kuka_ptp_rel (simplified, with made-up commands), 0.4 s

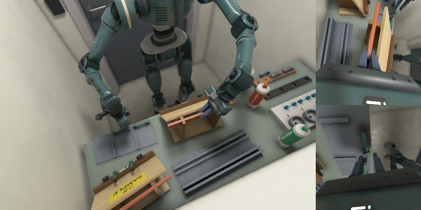R joints 14 51 -12 98 54 -100 97, 409 -410 63, 0 0 -100, -99 -14 0, 28. L joints 76 3 -70 48 -85 72 -54, 579 -84 194, -4 -58 -81, -100 6 1, 9. Torso joints 484. Base. Camera 839 -321 842, -51 12 -86, 38 92 -10

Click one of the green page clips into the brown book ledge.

R: PTP_REL {A1 -1.21, A2 -1.39, A3 -1.01, A4 -1.60, A5 -2.30, A6 2.75, A7 0.31}
L: GRIP(0.0)
